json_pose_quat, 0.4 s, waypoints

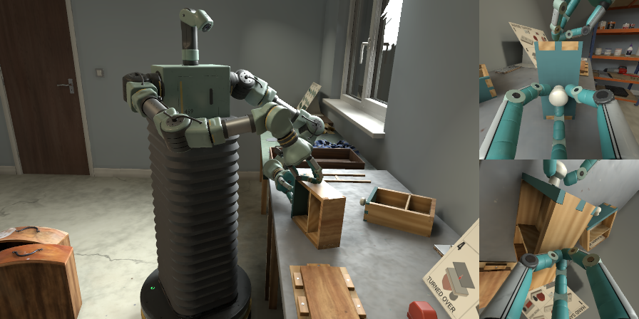R 583 188 990, 23 52 -82, 32 76 57, 0, tips 0 -1 144, 5 7 146, -5 7 146. L 477 215 900, 98 -22 0, -19 -84 51, 24, tips 0 19 146, 18 -11 146, -17 -10 146. Base. Camera 1309 -467 1365, -84 45 -31, 47 88 1
{"right": {"position": [0.583, 0.188, 0.990], "rotation": [0.062, 0.193, 0.935, 0.292], "gripper": 0.000, "thumb": [0.000, -0.001, 0.144], "index": [0.005, 0.007, 0.146], "middle": [-0.005, 0.007, 0.146]}, "left": {"position": [0.477, 0.215, 0.900], "rotation": [0.260, 0.700, 0.109, 0.656], "gripper": 0.024, "thumb": [0.000, 0.019, 0.146], "index": [0.018, -0.011, 0.146], "middle": [-0.017, -0.010, 0.146]}, "base": [0.000, 0.000, 0.000]}

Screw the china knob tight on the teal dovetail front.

{"right": {"position": [0.583, 0.188, 0.983], "rotation": [0.061, 0.194, 0.936, 0.288], "gripper": 0.037, "thumb": [0.000, 0.020, 0.128], "index": [-0.026, -0.014, 0.117], "middle": [0.026, -0.015, 0.117]}, "left": {"position": [0.478, 0.215, 0.901], "rotation": [-0.090, 0.662, -0.243, 0.703], "gripper": 0.010, "thumb": [0.000, 0.011, 0.142], "index": [0.006, -0.003, 0.140], "middle": [-0.006, -0.003, 0.140]}}
